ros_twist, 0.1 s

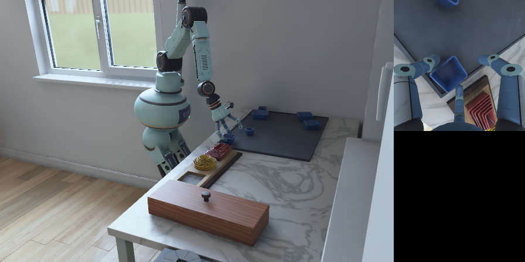R 436 -237 56, 49 5 -87, 52 -82 24, 81, tips 0 -49 146, 42 24 147, -42 24 147. Base. Camera 994 -1751 700, -41 84 -36, 90 43 -4

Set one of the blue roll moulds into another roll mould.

twist: {linear: {x: -0.002, y: 0.000, z: -0.010}, angular: {x: -0.01, y: 0.09, z: 0.09}}
gripper: {position: 0.058}
thumb: {thumb_x: 0.000, thumb_y: 0.000, thumb_z: 0.000}
index: {index_x: 0.000, index_y: 0.000, index_z: 0.000}
middle: {middle_x: 0.000, middle_y: 0.000, middle_z: 0.000}
cmd_vel: {linear: {x: 0.000, y: 0.000}, angular: {z: 0.00}}
